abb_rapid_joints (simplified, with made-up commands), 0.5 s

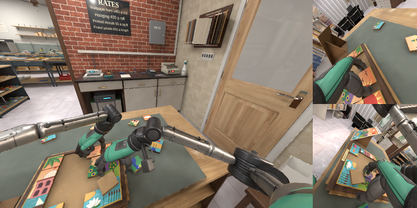R joints 51 41 -51 123 72 -65 -12, 397 8 73, 4 16 -99, 24 96 16, 66, tips 15 6 124, 24 87 125, 6 87 125, -10 40 66, -22 39 60. L joints 98 12 -104 71 76 -109 148, 546 99 35, 0 0 -100, 1 -100 0, 52, tips 15 -14 124, 24 -80 125, 6 -81 125, -10 -42 56, -22 -42 51. Torso joints 237. Base. Camera 148 -34 467, 82 -34 -47, -36 -93 5
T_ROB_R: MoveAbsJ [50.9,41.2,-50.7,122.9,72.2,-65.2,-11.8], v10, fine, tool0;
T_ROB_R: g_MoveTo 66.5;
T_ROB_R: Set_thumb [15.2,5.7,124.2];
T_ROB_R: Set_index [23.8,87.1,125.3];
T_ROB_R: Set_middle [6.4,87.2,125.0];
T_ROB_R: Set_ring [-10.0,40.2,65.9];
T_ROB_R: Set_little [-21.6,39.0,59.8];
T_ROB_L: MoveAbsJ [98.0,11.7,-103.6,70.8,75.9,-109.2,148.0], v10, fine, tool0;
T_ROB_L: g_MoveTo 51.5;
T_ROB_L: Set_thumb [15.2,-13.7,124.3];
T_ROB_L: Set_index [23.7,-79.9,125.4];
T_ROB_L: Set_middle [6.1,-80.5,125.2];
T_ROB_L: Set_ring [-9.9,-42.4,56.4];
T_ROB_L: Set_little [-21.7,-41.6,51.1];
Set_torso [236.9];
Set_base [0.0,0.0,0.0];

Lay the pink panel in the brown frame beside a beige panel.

T_ROB_R: MoveAbsJ [51.0,41.1,-50.7,122.9,72.2,-65.2,-11.8], v10, fine, tool0;
T_ROB_R: g_MoveTo 66.0;
T_ROB_R: Set_thumb [14.8,6.2,124.2];
T_ROB_R: Set_index [23.8,87.8,125.3];
T_ROB_R: Set_middle [6.4,87.9,125.0];
T_ROB_R: Set_ring [-10.0,40.2,66.0];
T_ROB_R: Set_little [-21.4,39.0,59.9];
T_ROB_L: MoveAbsJ [97.9,12.8,-102.8,71.4,76.1,-108.4,148.3], v10, fine, tool0;
T_ROB_L: g_MoveTo 55.1;
T_ROB_L: Set_thumb [15.0,-11.1,124.4];
T_ROB_L: Set_index [23.8,-82.2,125.5];
T_ROB_L: Set_middle [6.0,-82.6,125.2];
T_ROB_L: Set_ring [-10.2,-41.8,56.6];
T_ROB_L: Set_little [-21.0,-40.8,51.5];
Set_base [0.0,-0.1,0.0];
